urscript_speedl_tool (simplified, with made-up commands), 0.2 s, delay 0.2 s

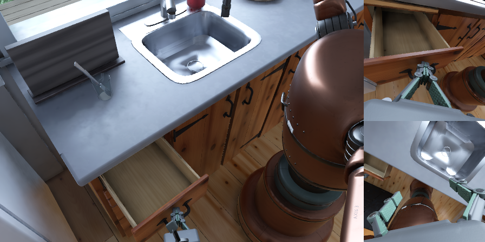R 139 471 850, 0 100 0, 11 0 99, 138. L -17 893 318, -12 59 80, 99 -1 15, 0. Camera 1693, 0 79 62, 100 0 0

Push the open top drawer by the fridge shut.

right: speedl(in_tool([0.000, 0.000, 0.000, 0.00, 0.00, 0.00]), a=5)
right: rq_move(0)
left: speedl(in_tool([0.113, -0.110, 0.156, 0.00, 0.00, 0.00]), a=5)
left: rq_move(255)
